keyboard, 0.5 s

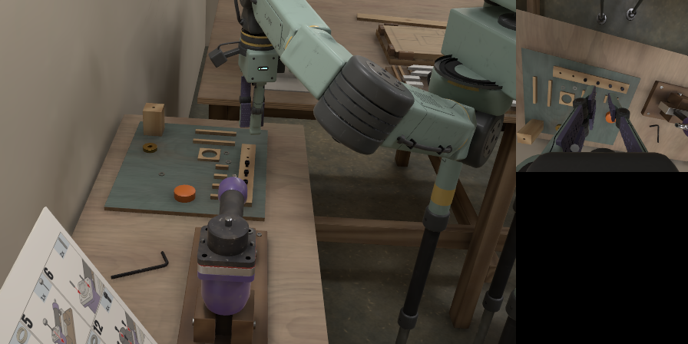R 25 523 1031, 0 100 -1, 22 -1 -98, 21. Camera 666, 3 52 85, 100 -6 0

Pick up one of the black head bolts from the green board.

> f63 w41
